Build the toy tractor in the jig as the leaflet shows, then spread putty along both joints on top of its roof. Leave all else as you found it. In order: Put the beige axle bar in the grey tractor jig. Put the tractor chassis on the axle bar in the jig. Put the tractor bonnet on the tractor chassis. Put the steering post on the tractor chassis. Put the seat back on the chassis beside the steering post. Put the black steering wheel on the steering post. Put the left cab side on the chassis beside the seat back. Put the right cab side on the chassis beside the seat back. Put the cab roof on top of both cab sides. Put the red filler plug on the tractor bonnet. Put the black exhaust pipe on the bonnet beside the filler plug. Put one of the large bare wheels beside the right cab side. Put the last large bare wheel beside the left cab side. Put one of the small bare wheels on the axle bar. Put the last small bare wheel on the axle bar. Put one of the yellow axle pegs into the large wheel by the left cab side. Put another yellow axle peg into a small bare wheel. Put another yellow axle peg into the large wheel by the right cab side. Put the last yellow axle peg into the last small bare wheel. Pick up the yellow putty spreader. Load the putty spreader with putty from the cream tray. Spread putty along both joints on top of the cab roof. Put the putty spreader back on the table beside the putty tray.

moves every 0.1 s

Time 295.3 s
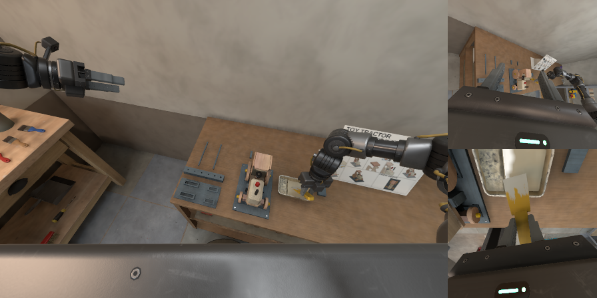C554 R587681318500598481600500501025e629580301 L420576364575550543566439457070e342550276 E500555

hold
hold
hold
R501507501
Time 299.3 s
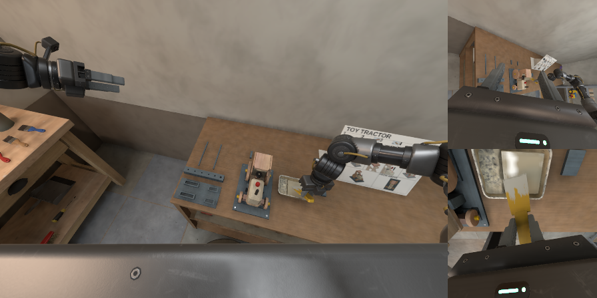C554 R588682317500599488600500501025e632582297 L420576364575550543566439457070e343550276 E500555

hold
hold
hold
R505506506496500500500
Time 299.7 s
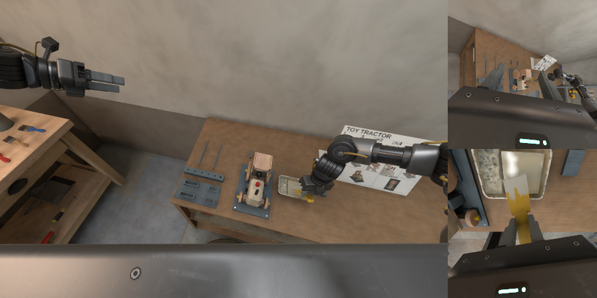C554 R588682317500599488600500501025e632582298 L420576364575550543566439457070e343550276 E500555

R509513511493500500500
R508518510
R504520505
R501517501501500500500
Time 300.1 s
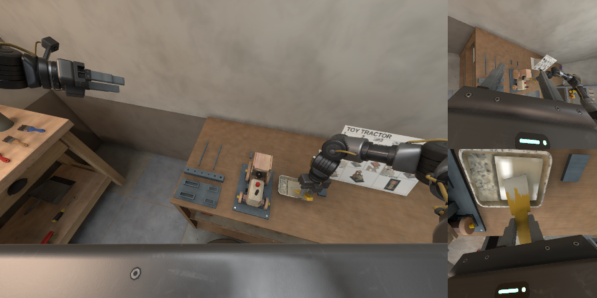C554 R591689320500598482600500501025e628585300 L420576364575550543566438457070e343550275 E500555

R500511501
R500505501
hold
R500498499e501495502
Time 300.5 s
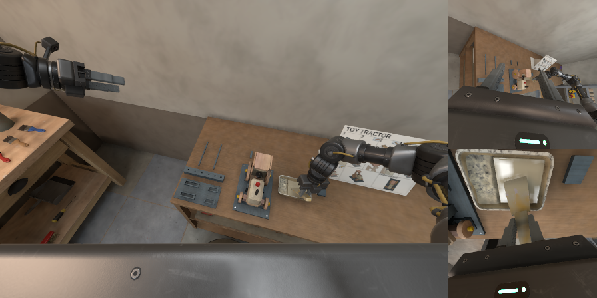C554 R591692321500599483600500501025e627587301 L420576364575550543566439456070e343550276 E500555

R500494498e503494500
R500488496501500500500e507492497
R500483495502500500500
R500479494504500500500
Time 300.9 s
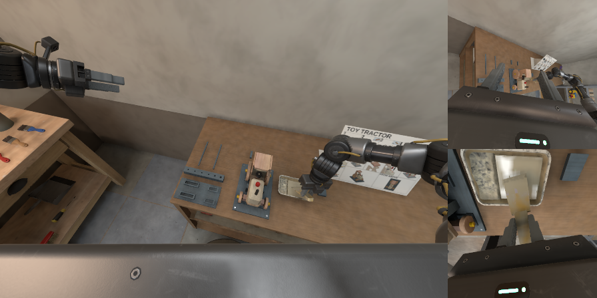C554 R591686319500599485600500501025e629583300 L420576364575550543566438457070e343550276 E500555

R500480495504500500500
R500486497
R500495499501500500500
hold
